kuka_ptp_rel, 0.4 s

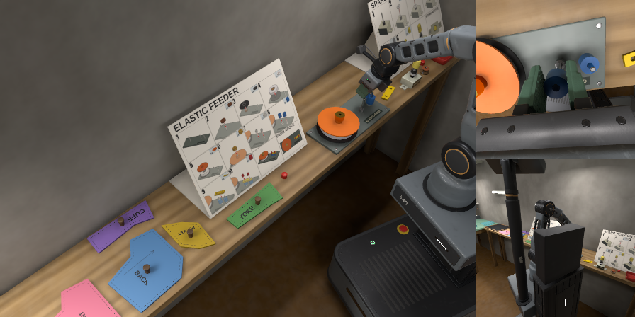R joints 84 4 127 8 30 -20, 117 -396 904, 11 -32 -94, -94 -33 0, 27. Torso joints 398. Base. Camera 994 497 1906, -28 -60 -75, -91 42 0

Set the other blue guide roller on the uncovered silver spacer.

PTP_REL {A1 0.38, A2 0.55, A3 0.25, A4 0.76, A5 -0.66, A6 -0.86}
GRIP(0.0)
